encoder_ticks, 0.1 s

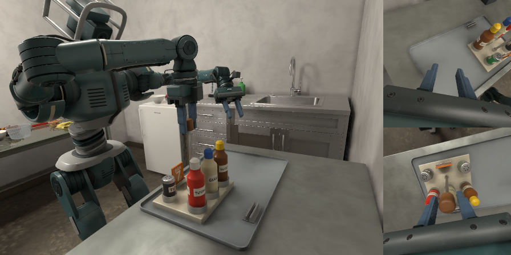R joints 106 17 -94 80 -75 92 -118, 493 -41 223, 0 1 -100, -2 100 1, 40. L joints 82 74 -78 110 -84 53 -10, 510 271 191, 49 -46 -74, -68 -73 0, 38. Torso joints 415. Base. Camera 832 -538 390, -53 80 -27, 84 54 -6
3251,2242,975,2964,1195,3099,706,40,2980,2895,1162,3299,1092,2651,1938,38,415,0,0,2048

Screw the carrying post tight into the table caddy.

3251,2242,974,2964,1195,3099,705,24,2980,2895,1162,3299,1092,2651,1938,38,415,0,0,2048
